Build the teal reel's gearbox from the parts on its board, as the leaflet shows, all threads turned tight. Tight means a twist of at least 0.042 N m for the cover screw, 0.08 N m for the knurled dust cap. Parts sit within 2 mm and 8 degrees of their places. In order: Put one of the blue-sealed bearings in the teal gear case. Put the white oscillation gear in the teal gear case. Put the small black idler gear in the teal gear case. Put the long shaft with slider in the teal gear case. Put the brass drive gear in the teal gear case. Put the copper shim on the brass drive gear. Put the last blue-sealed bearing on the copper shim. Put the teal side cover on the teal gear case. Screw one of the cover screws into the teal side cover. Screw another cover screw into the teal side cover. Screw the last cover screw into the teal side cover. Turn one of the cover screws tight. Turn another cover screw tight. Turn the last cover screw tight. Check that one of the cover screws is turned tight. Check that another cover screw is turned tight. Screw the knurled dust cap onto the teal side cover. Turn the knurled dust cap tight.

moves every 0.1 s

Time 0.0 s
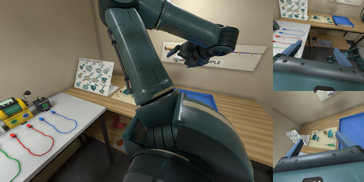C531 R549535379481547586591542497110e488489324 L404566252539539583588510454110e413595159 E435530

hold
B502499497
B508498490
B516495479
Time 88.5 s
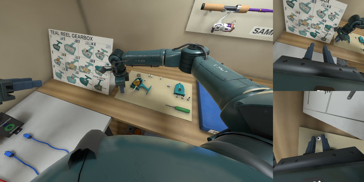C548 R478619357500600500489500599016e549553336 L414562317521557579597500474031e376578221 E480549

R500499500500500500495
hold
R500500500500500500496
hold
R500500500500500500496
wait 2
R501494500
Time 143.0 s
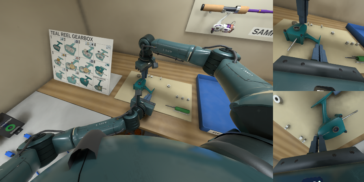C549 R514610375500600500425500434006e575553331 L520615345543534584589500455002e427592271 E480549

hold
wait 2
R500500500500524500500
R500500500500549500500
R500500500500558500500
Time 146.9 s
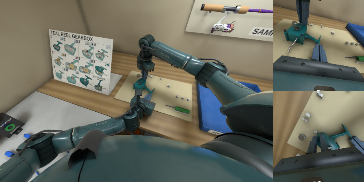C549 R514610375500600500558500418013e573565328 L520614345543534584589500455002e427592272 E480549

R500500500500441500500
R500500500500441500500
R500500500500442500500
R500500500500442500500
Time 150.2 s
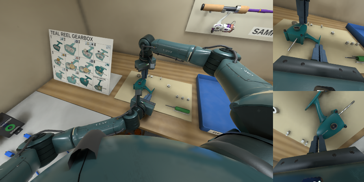C549 R514610374500600500408500460005e576553331 L520614345543534584589500455002e427592271 E480549

R500500500500558500500
R500500500500558501500
R500500500500558501500
R500500500500559500500
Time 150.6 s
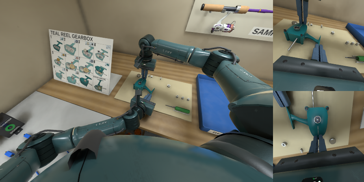C549 R514610375500600500410500544005e575555331 L520614345543534584589500455002e427592272 E480549

R500500500500559500500
R500500500500558501500
R501500500500558501500
R501500500500558500500
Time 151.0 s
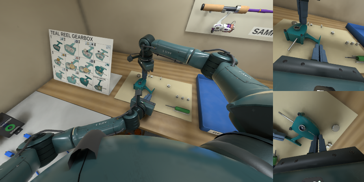C549 R514610375499600500465500594005e575556330 L520614345543534584589500455002e427592272 E480549

R500500500500558500500
R500500499500558500500
R500500499500558500500
R500500499500559500500
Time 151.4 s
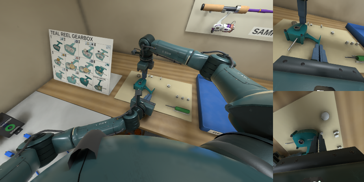C549 R514610375500600500548500588005e575558330 L520614345543534584589500454002e427592271 E480549

R499500499500559501500
R499500499500558501500
R499500498500558500500
R499500498499558500500
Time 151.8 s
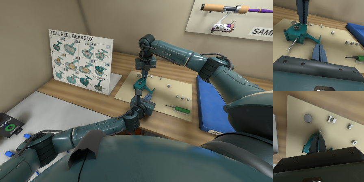C549 R514610375500600501598500520005e574560329 L520614345543534584589500454002e427592271 E480549

R499500498499558501500
R500501499499558500500
R499500499500558500500e495510498
R499500499500558500500
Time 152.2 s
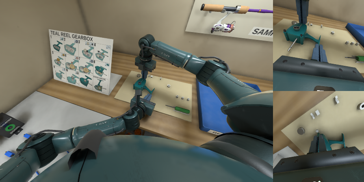C549 R514610375500600500572500431005e573563329 L520614345543534584589500455002e427592271 E480549

R500500499500558501500
R500500499500559501500
R499500499499559500500
R499500499499554500510
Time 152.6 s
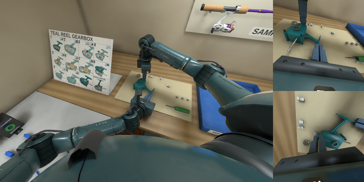C549 R514610375500600500494500400005e572567328 L520614345543534584589500455002e427592271 E480549

R500500499500534500507
R500500500500513500500
hold
hold
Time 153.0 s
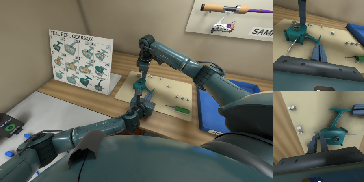C549 R514610375500600500474500403012e571568328 L520614345543534584589500455002e427592271 E480549

hold
R500500500500476500500
R500500500500452500500
R500500500500442500500
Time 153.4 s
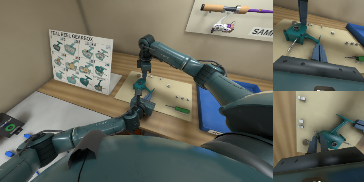C549 R514610375500600500519500402012e572567328 L520614345543534584589500455002e427592271 E480549

R500500500500442500500
R500500500500442500500
R500500500500442500500
R500500500500441500500
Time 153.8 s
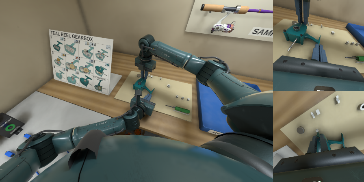C549 R514610375500600500587500450012e573563329 L520614345543534584589500455002e427592271 E480549

R500500500500441500500
R501500500500442500500
R501500500500442500500
R500500500500442500500
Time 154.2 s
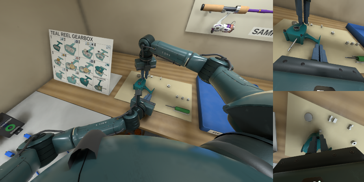C549 R514610375500600500594500534012e574561329 L520614345543534584589500455002e427592271 E480549

R500500500500441500500
R500500500500441500500
R500500500500442500500
R500500500500442500500
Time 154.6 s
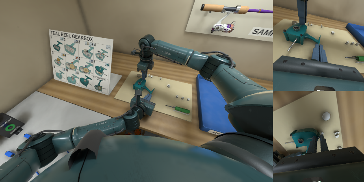C549 R514610374500600500536500593012e575558330 L520614345543534584589500455002e427592271 E480549

R500500500500442500500
R500500501500441500500
R500500501500441500500
R500500500500442500500
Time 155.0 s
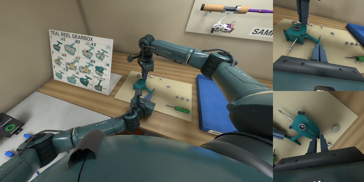C549 R514610375500600500461500592012e575556330 L520614345543534584589500455002e427592271 E480549

R501500499500442500500
R501500500500442499500
R500500500500442500500
R499500500500442500500
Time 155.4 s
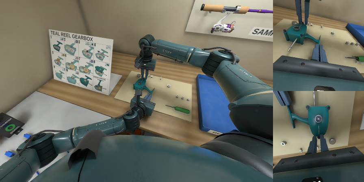C549 R514610375500600500402500521012e575555331 L520614345543534584589500455002e427592271 E480549

R500500500500441500500
R500500500500441500500
R500500500500446500496
R500500500500466500500
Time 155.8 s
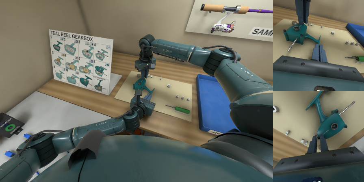C549 R514610375500600500414499449012e575553331 L520614345543534584589500455002e427592271 E480549

R500500500500487500496
hold
R500500500500500500497
R500500500500501500497
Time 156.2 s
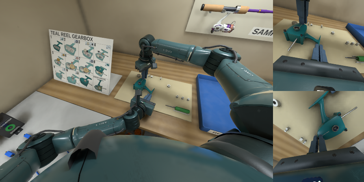C549 R514610375500600500420499440006e575553331 L520614345543534584589500455002e427592271 E480549

hold
hold
R500500500500500500504
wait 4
R500500500500524500500
R500500500500548500500
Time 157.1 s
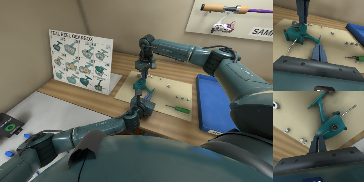C549 R514610374500600500413499451005e575553331 L520614345543534584589500455002e427592271 E480549

R500500500500557500500
R500500500500558500500
R501500500500558500500
R501500500500558500500
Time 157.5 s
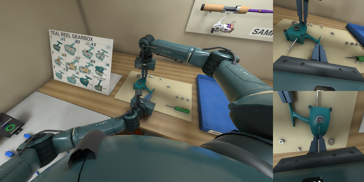C549 R514610374500600500406500534005e575555331 L520614345543534584589500455002e427592271 E480549

R500500500500558500500
R500500500500559500500
R500500500500559500500
R500500500500558500500
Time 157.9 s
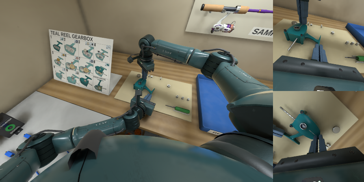C549 R514610375500600500455500589005e575556330 L520614345543534584589500455002e427592271 E480549

R500500500500558500500
R500500499500559500500
R500500499500558500500
R500500499500558500500
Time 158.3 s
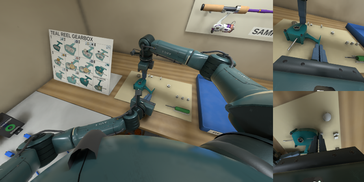C549 R514610375500600500548500588005e574558330 L520614345543534584589500454002e427592271 E480549

R500501499500558500500
R499501498500559500500
R499501498500559500500
R499501498500558501500
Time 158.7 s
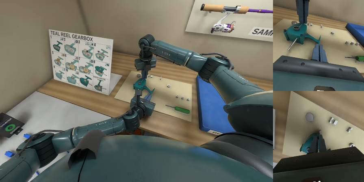C549 R514610375500600500598500520005e574560329 L520614345543534584589500455002e427592271 E480549

R499501498500558501500
R500501498499558500500
R499501498499558500500
R499501499499558500500
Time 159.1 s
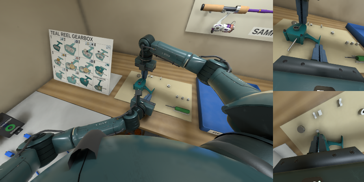C549 R514610375500600500579500439005e573563329 L520614345543534584589500455002e427592271 E480549

R500501499500558500500e496511497
R500501499500558501500
R499501499500559501500
R499501499500555500510
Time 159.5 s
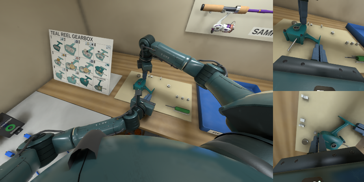C549 R514611375500600500505500400005e572567328 L520615345543534584589500455002e427592271 E480549

R499501500500534500507
R500501500500512500500
hold
R500501500500500500500
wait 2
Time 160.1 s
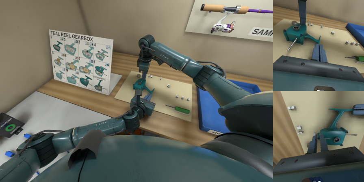C549 R514611375500600500474500403012e571568327 L520615345543534584589500455002e427592271 E480549

R499501500500476500500
R500501500500452500500
R501501500500442500500
R501501501500442499500
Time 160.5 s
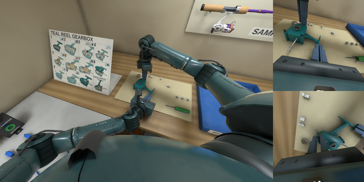C549 R514611375500600500529500404012e572566328 L520615345543534584589500455002e427592271 E480549

R501501501500442499500
R501501500500441499500
R501501500500441500500
R500501500500441500500
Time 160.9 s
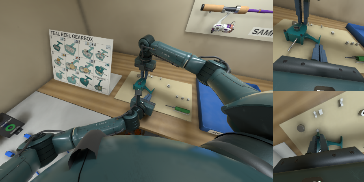C549 R514611374500600500592500460012e573563329 L520615345543534584589500455002e427592271 E480549

R501501501500442499500
R501501501500442499500
R501501500500442500500
R501501499500441500500
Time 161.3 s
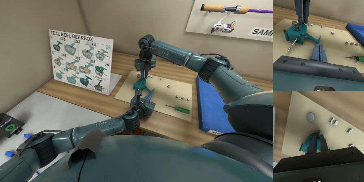C549 R514611375500600500590500543012e574560330 L520615345543534584589500455002e427592271 E480549

R500501499500441500500
R500501499500442499500
R501501500500442499500
R501501500500441500500
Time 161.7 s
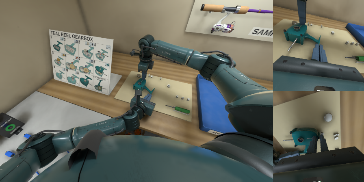C549 R514611375500600500525500597012e575558330 L520615345543534584589500455002e427592271 E480549

R501501500500441500500
R501501500500442499500
R501501500500442499500
R501501500500441499500
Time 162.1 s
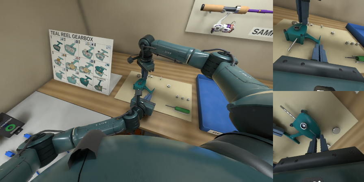C549 R514611374500600500443500582012e575556330 L520615345543534584589500455002e427592271 E480549

R501501501500441500500
R500501501500442500500
R500501501500442500500
R500501500500441499500
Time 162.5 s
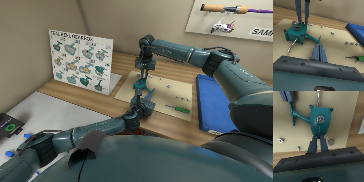C548 R514611375500600500401500510012e575554331 L520615345543534584589500455002e427592272 E480549

R501501500500441499500
R500501500500446500495
R500501500500466500500
R500501500500487500497
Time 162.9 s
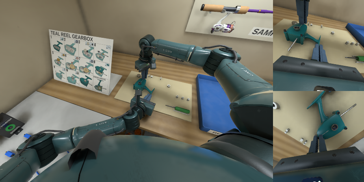C549 R514611375500600500419500442006e575553331 L520615345543534584589500455002e427592271 E480549

hold
hold
R500501500500500500497
R500501500500500500504
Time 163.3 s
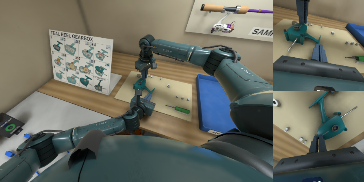C549 R514611375500600500420500440006e575553331 L520615345543534584589500455002e427592272 E480549

hold
hold
hold
hold
R500501500500525500500
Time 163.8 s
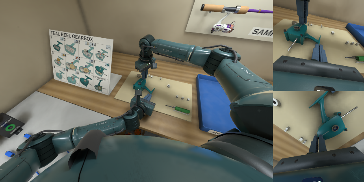C549 R514611375500600500420500439006e575553331 L520615345543534584589500455002e427592271 E480549

R500501500500549500500
R500501500500558500500
R500501500500559500500
R500501500500560500500
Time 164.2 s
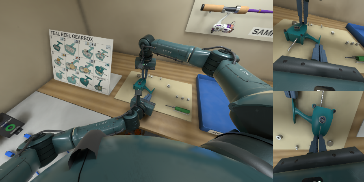C549 R514611375500600500403500523006e575554331 L520615345543534584589500455002e427592271 E480549

R500501500500560500500
R501501500500559500500
R501501500500559500500
R501501500500559500500
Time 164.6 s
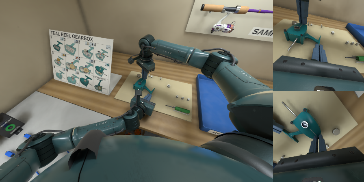C549 R514611375500600500454500589006e575556330 L520615345543534584589500455002e427592271 E480549

R500501500500559500500
R500501499500559500500
R500501499500559500500
R500501499500559500500
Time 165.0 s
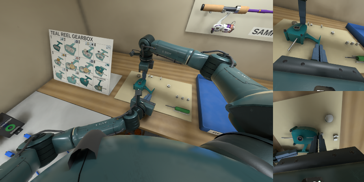C549 R514611375500600500538500592005e575558330 L520615345543534584589500455002e427592271 E480549

R500502499500559500500
R500502499500559500500
R500502499500559500500
R500502499500559500500
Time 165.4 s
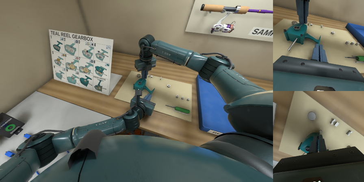C549 R514611375500600500595500530005e574560330 L520615345543534584589500455002e427592271 E480549

R500502499500559500500
R500502499500559500500
R500502499500559500500
R500502499500559500500
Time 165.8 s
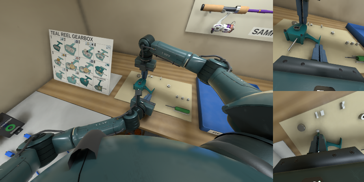C549 R514611375500600500585500447005e574562329 L520615345543534584589500455002e427592272 E480549

R499502499500558501500
R499502499500559501500e496512497
R499502499500559500500
R499502499499559500500
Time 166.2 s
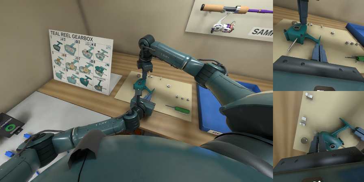C549 R514611375500600500525500403005e572566328 L520615345543534584589500455002e427592271 E480549

R499502499500555501510
R499502499500534501507
R499502499500513500500
hold
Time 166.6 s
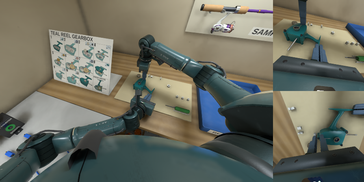C548 R515611375500600500473500404012e571568328 L520615345543534584589500455002e427592272 E480549

hold
hold
R499502500500475501500
R499502500499451500500
R500502500500442499500
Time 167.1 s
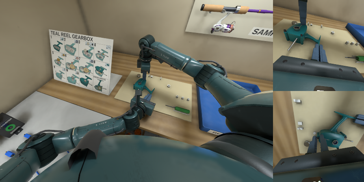C549 R514611375500600500507500400012e572566328 L520615345543534584589500455002e427592272 E480549

R501502500500441500500
R502502500500441500500
R502502501500441499500
R502502501500441499500
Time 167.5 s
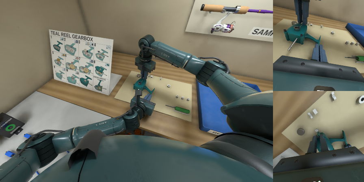C548 R514611375500600500580500440012e573563329 L520615345543534584589500455002e427592272 E480549

R502502501500441500500
R501502500500440500500
R501502500500441500500
R500502500500441500500
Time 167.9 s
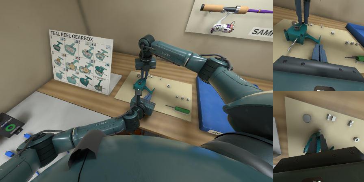C548 R514611375500600499597500523012e574561330 L520615345543534584589500455002e427592272 E480549

R500502501501442500500
R500502500501441500500
R501502500500441499500
R502502500500441499500
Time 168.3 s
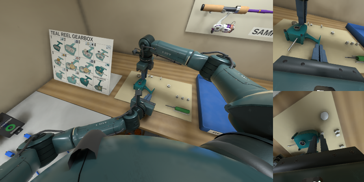C549 R514611375499600500555500584013e575558330 L520615345543534584589500455002e427592272 E480549

R502502500500442499500
R502502500500441499500
R501502501500441500500
R501502500500441500500
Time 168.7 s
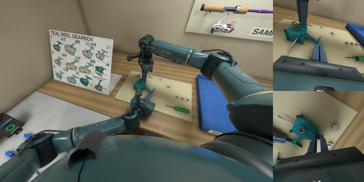C549 R514611375499600500461500592012e575556330 L520615345543534584589500455002e427592272 E480549

R502502500500442499500
R502502501500442499500
R501502501500441499500
R501502501501441500500
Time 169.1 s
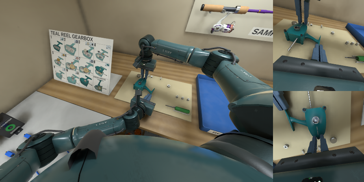C548 R514611375500600500405500531012e575555331 L520615345543534584589500455002e427592272 E480549

R500502500500441500500
R501502500500441499500
R500502501500445500488
R500502500500465500500
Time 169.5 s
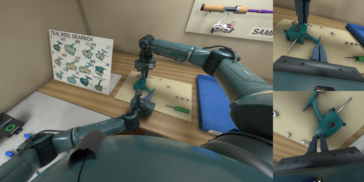C549 R514611375500600500409500457013e575553331 L520615345543534584589500455002e427592272 E480549

hold
hold
R500502499500500500500
hold
